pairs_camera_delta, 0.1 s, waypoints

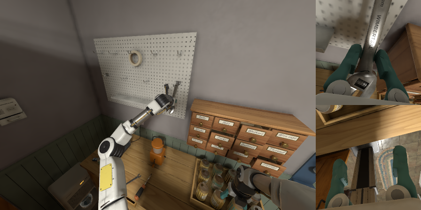R 350 445 490, 0 89 46, 90 19 -38, 72. L 96 -30 695, 39 -7 92, 91 19 -37, 21. Camera 921, 0 -89 -46

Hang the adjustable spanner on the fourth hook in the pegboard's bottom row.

R: position x=+0 y=+0 z=+0 rotation rx=+0.1 ry=+0.0 rz=+0.0 | L: position x=+5 y=+4 z=+12 rotation rx=+6.2 ry=+1.6 rz=-2.4 grip=-21
